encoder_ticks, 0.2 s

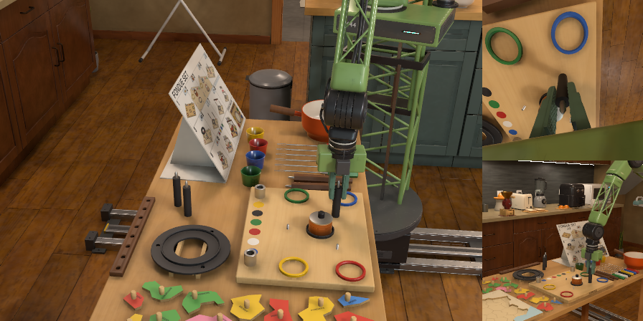R joints -10 63 92 0 25 165, 921 152 75, 0 0 -100, -43 90 0, 19. Torso joints 816. Base. Camera 2158 504 885, -78 -39 -49, -45 89 0
1934,2760,3095,2046,2335,3921,19,816,0,0,2048

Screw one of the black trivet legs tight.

1934,2759,3096,2046,2334,3924,10,816,0,0,2048
